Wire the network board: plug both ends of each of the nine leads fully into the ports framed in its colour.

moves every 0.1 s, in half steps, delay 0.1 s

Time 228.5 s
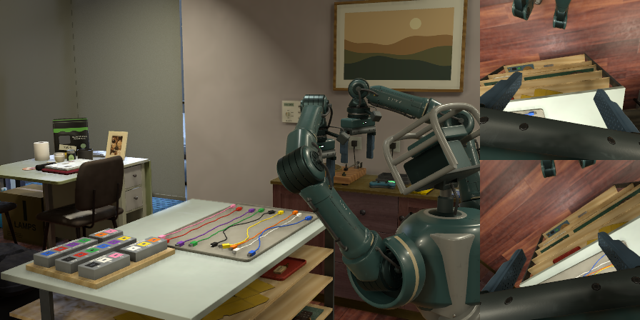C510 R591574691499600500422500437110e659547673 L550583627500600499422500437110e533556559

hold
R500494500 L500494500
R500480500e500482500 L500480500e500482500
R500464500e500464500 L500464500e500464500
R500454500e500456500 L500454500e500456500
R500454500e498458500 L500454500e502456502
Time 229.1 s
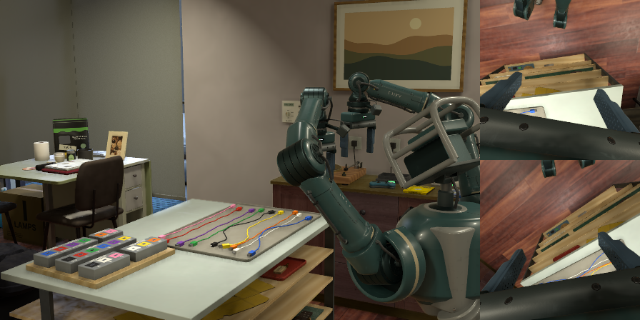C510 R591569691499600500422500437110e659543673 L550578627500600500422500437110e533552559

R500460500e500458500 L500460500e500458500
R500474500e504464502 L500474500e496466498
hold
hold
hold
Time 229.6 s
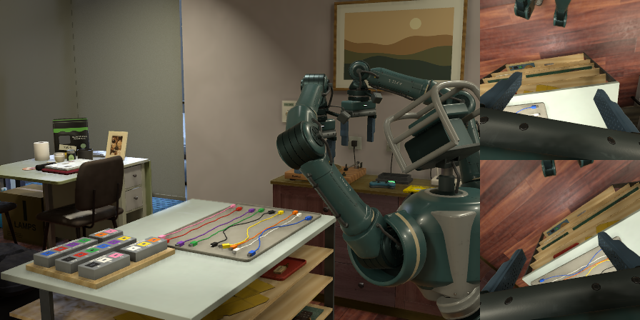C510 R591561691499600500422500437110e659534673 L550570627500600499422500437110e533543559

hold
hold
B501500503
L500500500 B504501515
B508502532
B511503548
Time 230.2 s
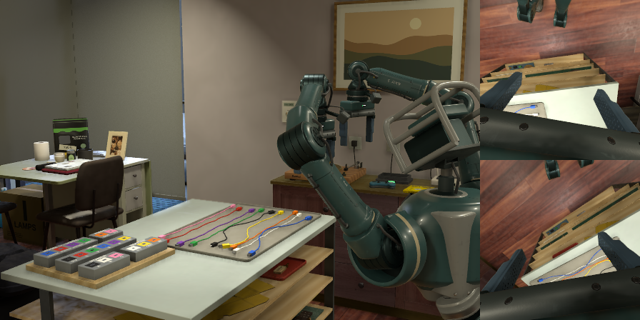C510 R590561691499600500423500436110e657534674 L549570626500600499423500436110e533543558

B514503558
B515503560
B514503555
B510503542
B506502526
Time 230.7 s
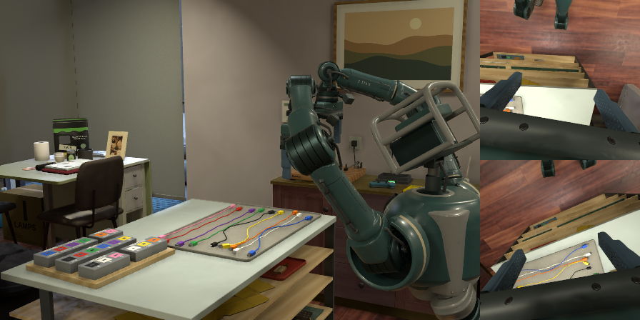C510 R565561685499600500438500422110e635534682 L538570613500600500438500422110e537543543

B503500512
B504499515
B507499530
B512500548
B515500558
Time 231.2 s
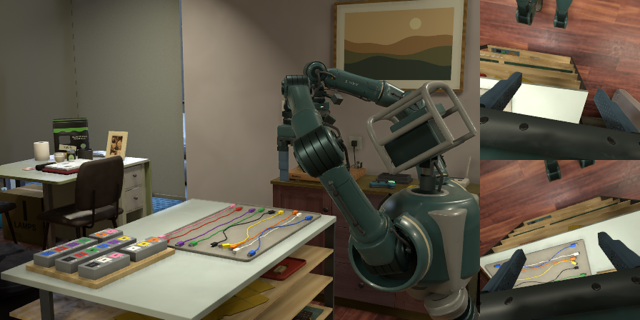C510 R555561681499600500445499416110e625534684 L535570607500600499445500416110e540543537

B516500560
B514500555
B511500543
B506499526
B503499512
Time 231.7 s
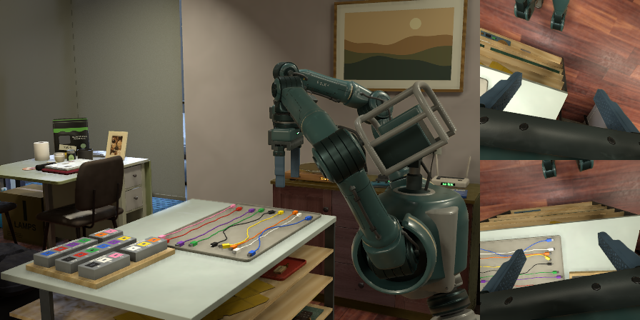C510 R533561669499600500463500407110e601534686 L529570593500600500463500407110e548543525

B503499515
B507498531
B511496548
B514496558
B515496561
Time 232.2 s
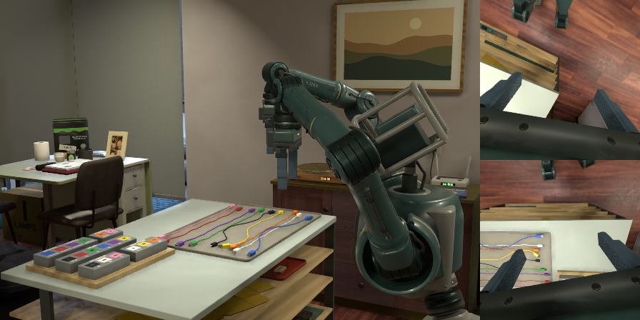C510 R525561662499600500473500404110e591534687 L528570586500600500473500404110e554543521

B514496556
B510496544
B506498526
B503499512
B503498514
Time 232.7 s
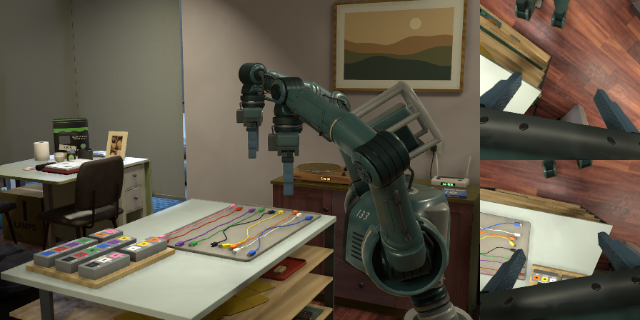C510 R510561649499600500491500400110e571534684 L528570574500600500491500400110e565543515

B506496530
B510493548
B512492559
B513492561
B512493556
